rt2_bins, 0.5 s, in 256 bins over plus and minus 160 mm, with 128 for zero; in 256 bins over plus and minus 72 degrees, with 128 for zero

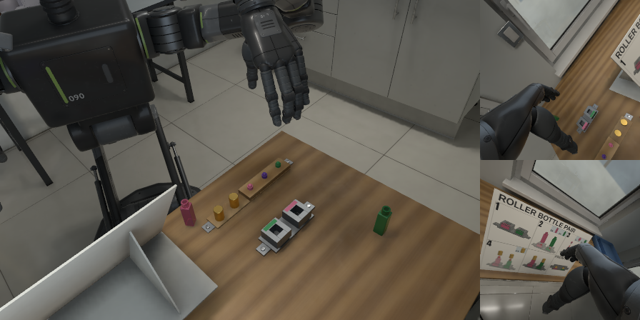R 453 -138 283, 0 0 -100, 100 0 0, 96, tips 15 -12 123, 21 106 124, 4 106 125, -13 107 122, -28 104 102. L 484 303 308, 0 0 -100, -100 0 0, 96, tips 15 12 123, 21 -106 124, 4 -104 125, -12 -106 122, -28 -104 102. Base. Camera 944 115 641, -70 20 -69, 35 93 -9

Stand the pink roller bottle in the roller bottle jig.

0 128 128 128 128 128 128 0 128 128 128 128 128 128 128 128 128 128 128 128 128 128 128 128 128 128 128 128 128 63 128 128 128 124 128 128 130 170 90 130 179 86 133 181 96 128 128 128
